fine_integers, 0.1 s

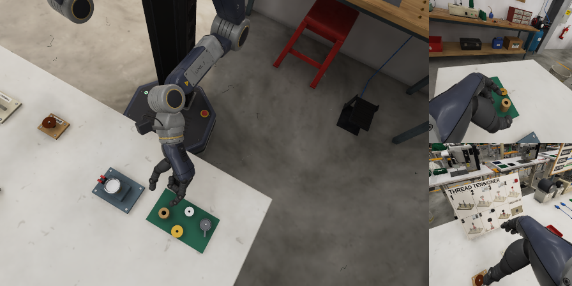R 395 -254 279, 44 40 -80, 59 -80 -7, 96, tips 15 -12 123, 21 106 124, 4 106 125, -13 107 122, -28 104 102. L 500 244 88, 71 -22 -67, -29 -96 0, 31, tips 15 -15 124, 15 -78 125, 6 -44 74, -10 -41 65, -21 -39 59. Base. Camera 571 343 724, -36 -3 -93, -33 94 9
39471,-25432,27913,-26304,-8303,-8254,9600,1493,-1201,12307,2112,10563,12425,394,10632,12533,-1255,10667,12163,-2815,10435,10224,50042,24415,8805,27364,-4112,12103,3111,1547,-1476,12416,1545,-7824,12526,628,-4350,7379,-992,-4127,6489,-2093,-3877,5886,0,0,0

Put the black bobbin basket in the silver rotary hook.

39477,-25412,27921,-26301,-8307,-8271,9600,1492,-1200,12307,2112,10562,12425,393,10631,12533,-1256,10666,12164,-2816,10434,10224,49494,28518,7954,28660,-399,12514,3115,1559,-1517,12416,1548,-7772,12529,630,-4362,7354,-995,-4076,6525,-2100,-3873,5951,-4,-24,-1
